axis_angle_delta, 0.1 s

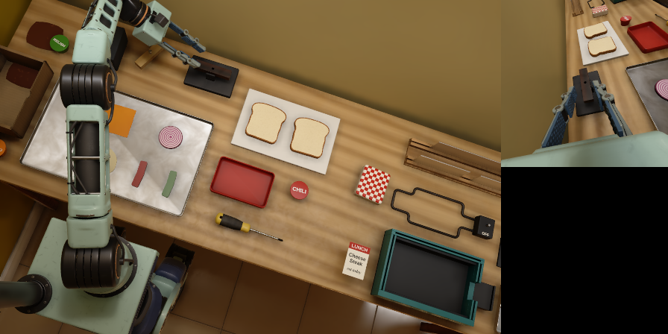R 656 -11 113, 2 -78 -63, -100 -3 0, 40. Base. Camera 42 -223 1327, 27 -3 -96, 29 -95 11

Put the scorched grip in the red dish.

position: 0.0 -0.3 -0.7; gripper: 3.7
base: 0.0 0.0 0.0
